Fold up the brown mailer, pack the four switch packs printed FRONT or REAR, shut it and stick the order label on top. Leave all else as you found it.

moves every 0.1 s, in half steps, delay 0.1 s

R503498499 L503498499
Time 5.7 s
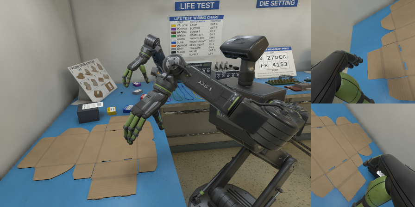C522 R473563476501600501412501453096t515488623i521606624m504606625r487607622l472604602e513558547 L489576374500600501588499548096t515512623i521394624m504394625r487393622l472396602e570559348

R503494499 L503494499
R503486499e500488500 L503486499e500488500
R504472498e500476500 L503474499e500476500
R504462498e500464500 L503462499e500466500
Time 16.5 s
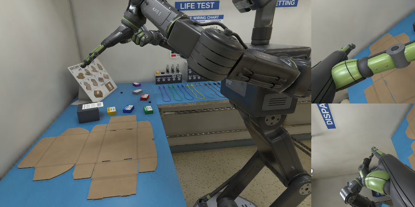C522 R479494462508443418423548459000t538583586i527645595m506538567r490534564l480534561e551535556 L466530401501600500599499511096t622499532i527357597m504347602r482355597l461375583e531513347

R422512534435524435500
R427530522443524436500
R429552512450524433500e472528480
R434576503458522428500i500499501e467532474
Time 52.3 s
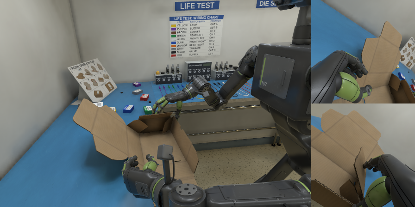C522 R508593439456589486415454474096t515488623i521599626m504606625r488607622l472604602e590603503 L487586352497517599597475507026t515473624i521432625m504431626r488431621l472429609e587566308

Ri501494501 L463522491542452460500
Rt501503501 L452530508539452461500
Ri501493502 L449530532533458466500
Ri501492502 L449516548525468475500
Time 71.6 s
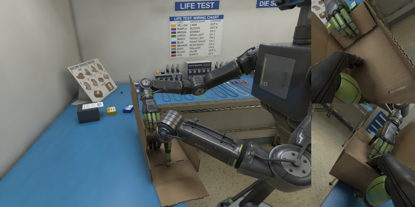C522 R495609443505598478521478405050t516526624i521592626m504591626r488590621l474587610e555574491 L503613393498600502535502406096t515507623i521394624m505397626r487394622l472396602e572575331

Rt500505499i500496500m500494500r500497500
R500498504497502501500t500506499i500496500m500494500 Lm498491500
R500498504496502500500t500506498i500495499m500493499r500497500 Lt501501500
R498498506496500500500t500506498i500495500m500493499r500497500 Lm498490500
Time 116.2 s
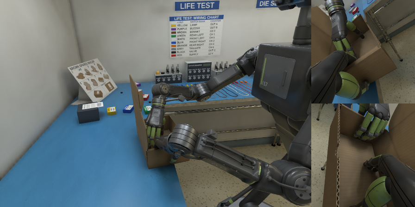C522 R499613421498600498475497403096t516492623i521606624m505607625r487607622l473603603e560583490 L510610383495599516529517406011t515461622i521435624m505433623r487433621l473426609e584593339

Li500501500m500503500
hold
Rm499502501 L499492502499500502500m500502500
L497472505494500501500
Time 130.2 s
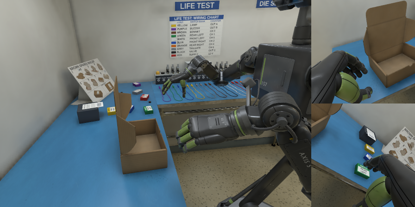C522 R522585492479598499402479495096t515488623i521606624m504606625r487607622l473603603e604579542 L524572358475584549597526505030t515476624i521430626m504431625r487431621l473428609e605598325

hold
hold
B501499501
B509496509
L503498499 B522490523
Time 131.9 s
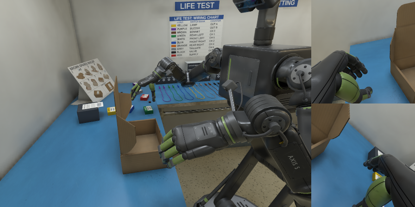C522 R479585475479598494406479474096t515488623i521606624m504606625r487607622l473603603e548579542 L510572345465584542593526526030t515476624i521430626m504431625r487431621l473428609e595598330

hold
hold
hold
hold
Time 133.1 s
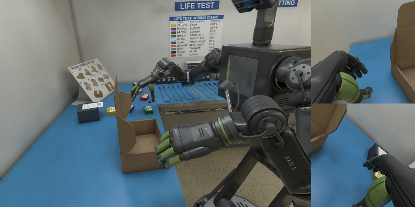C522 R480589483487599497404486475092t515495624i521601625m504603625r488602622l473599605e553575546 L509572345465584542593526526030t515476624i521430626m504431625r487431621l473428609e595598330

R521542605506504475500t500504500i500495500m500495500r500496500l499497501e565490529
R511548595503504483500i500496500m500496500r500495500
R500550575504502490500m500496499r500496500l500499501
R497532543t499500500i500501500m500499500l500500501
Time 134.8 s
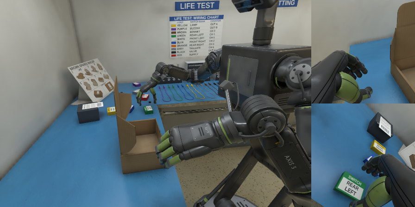C522 R483603503500600500403500477068t515505625i521589626m504588626r488589622l473588609e567577550 L509572345465584542593526526030t515476624i521430626m504431625r487431621l473428609e595598330

R504538493t500510500i500490500m500494500r500490500
R504538498t500503500i500496500m500495500r500495500l500496500
R503534499t500502500i500495500m500495500r500495500
R503520499t500503500
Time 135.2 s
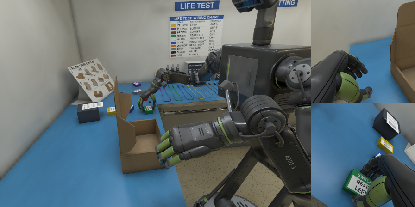C522 R483611502500600500403500477049t515514625i521579626m504579626r488579622l473579609e569580548 L509572345465584542593526526030t515476624i521430626m504431625r487431621l473428609e595598330

R503506499i500497500m500499500
Rt500510499i500494499m500499499r500495500l500496500
Rt501516497i500491498m500497498
Rt501516497i500491498m500496499r500497499
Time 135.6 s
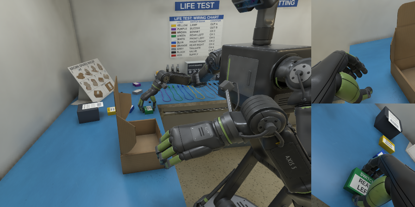C522 R483613502500600500403500477046t515516625i521577626m504577625r488576622l473576609e570581547 L509572345465584542593526526030t515476624i521430626m504431625r487431621l473428609e595598330

Rt501518497i500489499m500494500r500497499l500497500
Rl500499500
R503496499t500516497m500495499
R503480499t499513498i500492499m500497499r500498500
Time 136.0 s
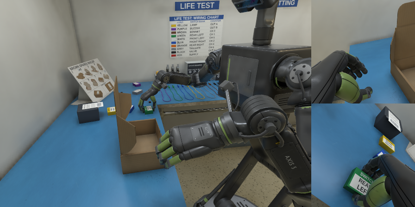C522 R483613502500600500403500477044t516516624i521576626m504576626r487575622l473574609e570581547 L509572345465584542593526526030t515476624i521430626m504431625r487431621l473428609e595598330

R501458498t499509499i500494499m500498499r500499500
R501428491499500502500t499507499i500496499m500499500
R502412478498502503500t499505499
R506418442498502511500t499505500i500497500m500499500l500501500
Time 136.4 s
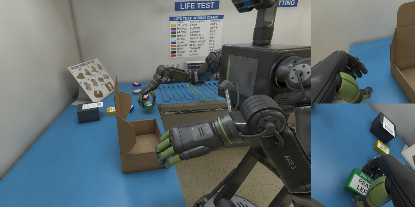C522 R483600500499600500402499478046t515515624i521576625m504576625r487575622l473575609e565577549 L509572345465584542593526526030t515476624i521430626m504431625r487431621l473428609e595598330

R509434404497502517500t499508500i500496500l499500500
R510448383496502521500t500512498i500495499m500498499
R511456377494502520500t500512498e415528444
R516466373495502516500t500509499m500498500l500499500e406550413
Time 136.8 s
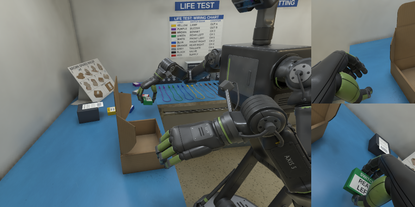C522 R484589480487599498403487479045t515516624i521576626m504576625r487576622l472575609e554576546 L509572345465584542593526526030t515476624i521430626m504431625r487431621l473428609e595598330

R523476370497502512500
R530484370498502506500t500511499i500493500m500497500
R535492373i500494499
R526498372500500496500
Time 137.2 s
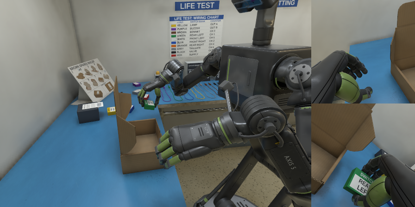C522 R489585452480598496404480482045t515516625i521576626m504576625r487576622l472575609e534586524 L508572345465584542593526526030t515476624i521430626m504431625r487431621l473428609e595598330

R512502375501500491500t499509499i500495499m500498499
R500502377500500488500t499507499i500496500e449486375
R490502378501500487500m500499500e452468392
R484504379502500485500t500509499m500498500e464464392
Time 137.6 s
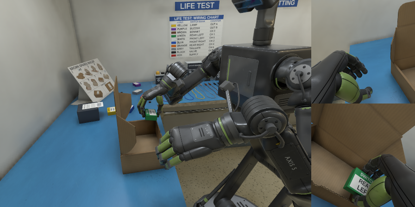C522 R490586425487599497403486482046t515515624i521576626m504576625r487576622l472574609e521588495 L509573345465584542593526526030t515476624i521430626m504431625r487431621l473428609e595598330

R483504381502500485500i500495499e466452403
R484504379501498487500e461432416
R485504389501498487500t500508499e462422429
R491502435499500490500e479448458
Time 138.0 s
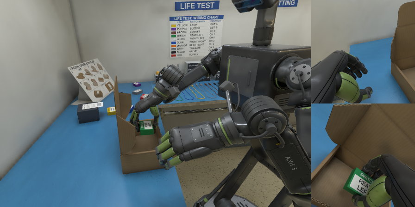C522 R487587395499600501402499481046t515515624i521576625m504576625r487576622l472574609e511573469 L509573345465584542593526526030t515476624i521430626m504431625r487431621l473428609e595598330

R497498482
Rt500510499
R501500506497500501500
Rt500511499
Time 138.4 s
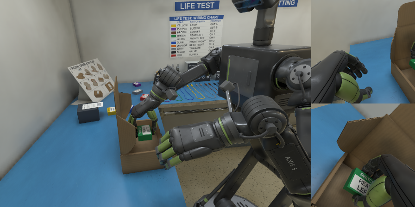C522 R486587393500600500402500482046t515515624i521576625m504576625r487576622l472574609e510570467 L509572345465584542593526526030t515476624i521430626m504431625r487431621l473428609e595598330

hold
Rt500510499
hold
R501498506t500509499
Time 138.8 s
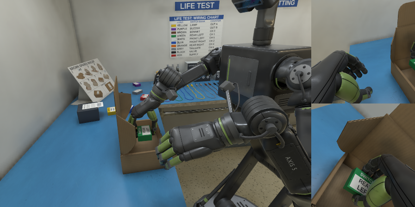C522 R486588393500600500402500482045t515515625i521576625m504576625r487576622l472574609e510571468 L509573345465584543593526526030t515476624i521430626m504431625r487431621l473428609e595598330

R500498507t500508499
Ri500496500
Rt499508499
R502498504
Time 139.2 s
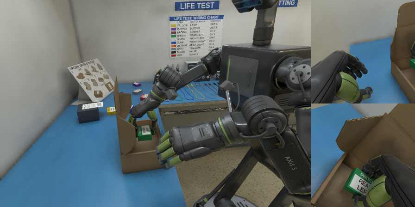C522 R486588393500600500402500482046t515515624i521576626m504576625r487576622l472574609e510571468 L509572345465584542593526526030t515476624i521430626m504431625r487431621l473428609e595598330

hold
R500516500t499507499r501499500e496494507
R499552494m500499499e492488516
R497578493t499506499e495498518
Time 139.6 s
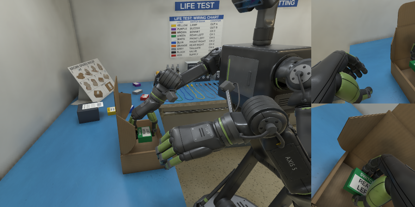C522 R486591393500600500402500482046t515515624i521576626m504576625r488576622l472574609e510570469 L509572345465584542593526526030t515476624i521430626m504431625r487431621l473428609e595598330

R499588497m500499500e507520516
R502578501t500510499i500495499m500498500
R502556504t500513499i500494499m500497500
R502536504
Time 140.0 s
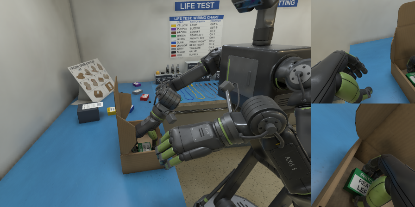C522 R486608392500600500402500482046t515515624i521576626m504576625r488576622l472574609e511573472 L509573345465584543593526526030t515476624i521430626m504431625r487431621l473428609e595598330

R501514503r500498499
R502502501t500510498
Rt500508499i500496500m500498500r500499500
Rt500506500
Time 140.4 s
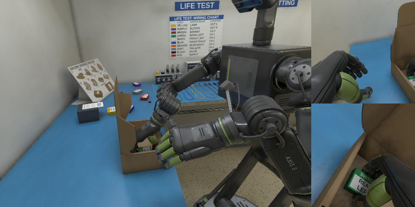C522 R486612392500600500402500482045t515515624i521576626m504576625r488576621l472574609e512576473 L509572345465584542593526526030t515476624i521430626m504431625r487431621l473428609e595598330

Rt500503500i500498500m500499500
R501500503t500501500i500500499m500500499r500500499
Rt500499500i500502500m500502500r500502500l500502500
R502500504t500497500i500504500m500505500r500505500l500505500
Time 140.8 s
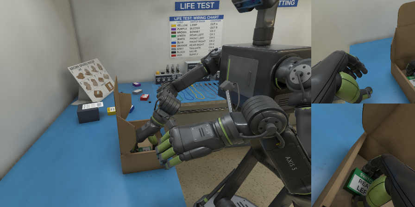C522 R485612392500600500402500482047t515514625i521577625m504576625r488576621l472574609e512576473 L509572345465584542593526526030t515476624i521430626m504431625r487431621l473428609e595598330

R503484502t500491500i500511500m500511500r500511500l500513500
R502456501t500484500i500517500m500517500r500517500l500518498
R502430501t500487500r500514500
R505418503l501506498e480456490
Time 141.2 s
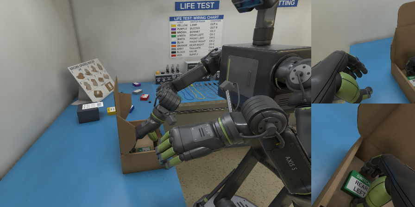C522 R486606392500600500402500482074t515502625i521591626m504591626r488590622l472591608e511574472 L509572345465584542593526526030t515476624i521430626m504431625r487431621l473428609e595598330

R509412515t500499500l500503499e470434507
R514408537500500504500e465420530
R518428573499500509500e475444558
R518464611499502513500e491482596
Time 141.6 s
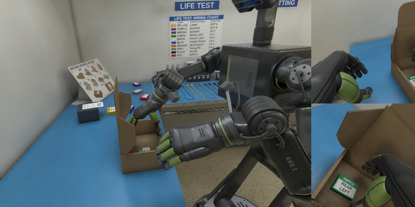C522 R488588397497600499402497482081t515499625i521595626m504595625r488595622l472596607e505562474 L509573345465584543593526526030t515476624i521430626m504431625r487431621l473428609e595598330

R518488637498504515500e507504625
R519498642498504515500e520506633
R515498642498504515500e534500642
R508498642499506513500e549494647
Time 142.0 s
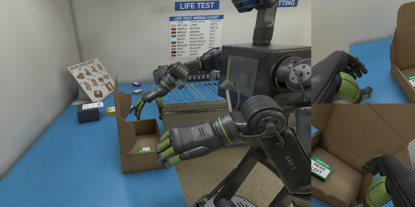C522 R491585425486599498402486484081t515499625i521595626m504595625r488595622l472596607e506560499 L509572345465584543593526526030t515476624i521430626m504431625r487431621l473428609e595598330

R494498641499508509500e567484649
R480498636501510506500e580468640
R465502631502514501500e588464626
R450506624499516497500
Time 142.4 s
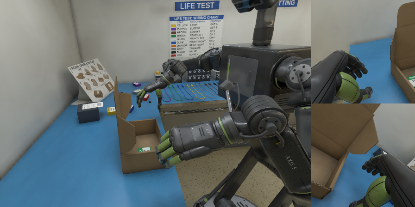C522 R487585458480598498402480492081t515499625i521595626m504595625r488595622l472596607e525554536 L509572345465584542593526526030t515476624i521430626m504431625r487431621l473428609e595598330

R434512619500516493500
R419516610500516488500
R412520603500518486500
R409520599500518486500
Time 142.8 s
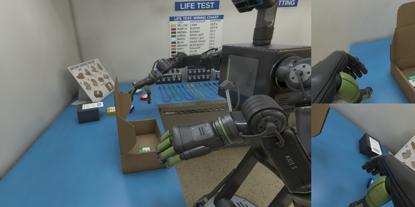C522 R473588479486599500401486503081t515499625i521595626m504595625r488595622l472596607e537548548 L509572345465584542593526526030t515476624i521430626m504431625r487431621l473428609e595598330

R409522599500516486500
R415524598500516486500
R438532591500512488500
R467544583500508493500
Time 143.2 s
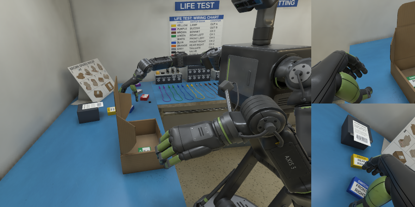C522 R454594501498600500401498515081t515499625i521595626m504595625r488595622l472596607e538547549 L508572345465584542593526526030t515476624i521430626m504431625r487431621l473428609e595598330

R490538560
R501518524
R503502502
R502498497
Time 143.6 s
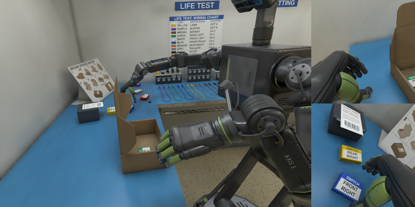C522 R451600511500600500401500517081t515499625i521595626m504595625r488595622l472596607e540547550 L509572345465584542593526526030t515476624i521430626m504431625r487431621l473428609e595598330

hold
R503506492t500509500i500490500m500488500r500488500l501490503
R505522484l501489503
R505534482t500509500i500490500m500488500r500489500l500490502
